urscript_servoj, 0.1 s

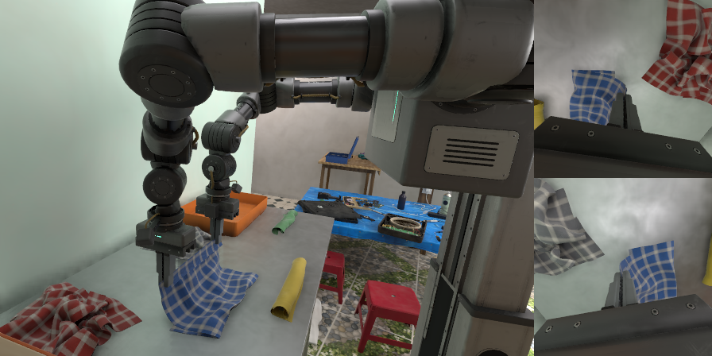R joints 89 5 -125 85 -55 1 89, 513 -82 100, 0 0 -100, -99 14 0, 2. L joints 88 12 -124 82 -56 3 64, 545 141 101, 0 -1 -100, 99 -14 0, 2. Torso joints 837. Base. Camera 275 643 452, 14 -97 -21, -98 -16 8
servoj([1.5497, 0.0835, -2.1738, 1.4915, -0.9630, 0.0230, 1.5608]) # right
rq_move(249) # right
servoj([1.5425, 0.2060, -2.1584, 1.4345, -0.9727, 0.0487, 1.1093]) # left
rq_move(249) # left
set_torso([0.837])
set_base([0.000, 0.000, 0.0000])

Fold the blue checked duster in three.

servoj([1.5321, 0.0748, -2.1847, 1.4448, -0.9542, 0.0309, 1.5318]) # right
rq_move(255) # right
servoj([1.5237, 0.1906, -2.1663, 1.3837, -0.9633, 0.0566, 1.0825]) # left
rq_move(255) # left
set_base([0.000, 0.000, -0.0001])
